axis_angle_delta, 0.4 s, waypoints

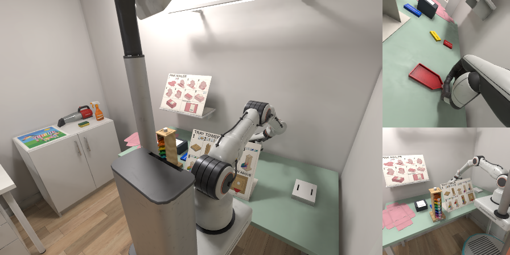R 756 145 817, 0 0 -100, 15 99 0, 0, tips 24 57 152, 27 71 153, 10 62 93, -14 58 82, -31 58 74. Base. Camera -332 -283 1561, 66 62 -42, 66 -75 -5

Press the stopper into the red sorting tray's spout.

position: -0.2 -0.1 0.6; rotation: 0.10 0.96 0.25 2.8; thumb: 0.1 -0.2 0.0; index: -0.1 0.6 0.0; middle: -0.1 0.0 0.7; ring: 0.0 -0.1 0.7; little: 0.1 -0.1 0.3
base: 0.0 0.1 0.0
